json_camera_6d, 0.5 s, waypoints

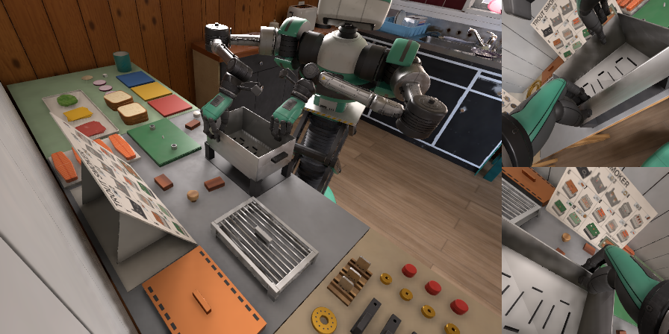R -112 -101 881, -5 77 63, -73 40 -55, 0, tips 15 38 124, 25 50 126, 5 51 124, -10 43 56, -22 42 51. L 96 -106 906, -5 77 64, 73 -41 55, 0, tips 15 -39 124, 25 -52 124, 5 -52 125, -10 -43 56, -22 -42 51. Base. Camera 638, 7 -76 -65
{"right": {"position": [-0.112, -0.101, 0.881], "rotation": [0.680, 0.492, -0.544, -0.732, 0.404, -0.549], "gripper": 0.000, "thumb": [0.015, 0.038, 0.124], "index": [0.025, 0.050, 0.126], "middle": [0.005, 0.051, 0.124], "ring": [-0.010, 0.043, 0.056], "little": [-0.022, 0.042, 0.051]}, "left": {"position": [0.096, -0.106, 0.906], "rotation": [-0.680, -0.498, 0.538, 0.731, -0.406, 0.549], "gripper": 0.000, "thumb": [0.015, -0.039, 0.124], "index": [0.025, -0.052, 0.124], "middle": [0.005, -0.052, 0.125], "ring": [-0.010, -0.043, 0.056], "little": [-0.022, -0.042, 0.051]}, "base": [0.000, 0.000, 0.000]}

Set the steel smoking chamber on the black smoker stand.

{"right": {"position": [-0.110, -0.101, 0.881], "rotation": [0.683, 0.492, -0.540, -0.729, 0.408, -0.550], "gripper": 0.008, "thumb": [0.015, 0.031, 0.123], "index": [0.024, 0.060, 0.126], "middle": [0.004, 0.058, 0.124], "ring": [-0.011, 0.042, 0.057], "little": [-0.022, 0.041, 0.052]}, "left": {"position": [0.095, -0.107, 0.905], "rotation": [-0.681, -0.498, 0.538, 0.731, -0.405, 0.549], "gripper": 0.008, "thumb": [0.015, -0.032, 0.123], "index": [0.026, -0.059, 0.124], "middle": [0.005, -0.060, 0.125], "ring": [-0.010, -0.042, 0.058], "little": [-0.022, -0.041, 0.052]}, "base": [0.000, 0.000, 0.000]}
